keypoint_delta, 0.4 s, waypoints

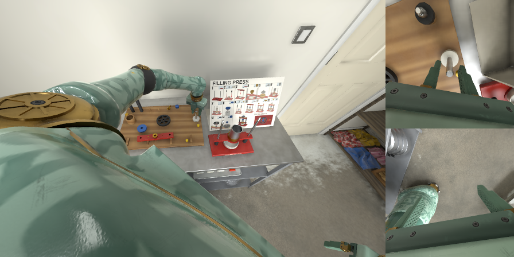R 549 639 -115, 0 100 0, 77 0 -64, 110. L 22 603 549, 1 100 1, 89 0 -45, 36. Base. Head 40 55. Camera 1482, 0 82 58, 100 0 0

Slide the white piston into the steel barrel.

R500500500 L500499499468501517533501484 B500500500
